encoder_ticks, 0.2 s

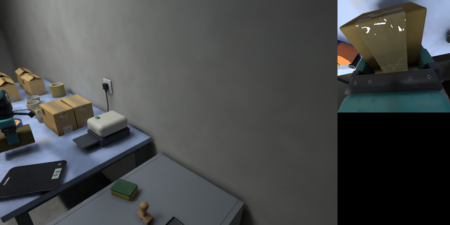R joints -64 65 70 0 45 72, 486 420 86, 0 1 -100, -15 -99 -1, 85. Torso joints 730. Camera 400 -646 584, 66 62 -43, 68 -73 0
1323,2786,2841,2046,2562,2870,85,730

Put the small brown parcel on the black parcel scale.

1323,2765,2847,2046,2578,2870,75,730
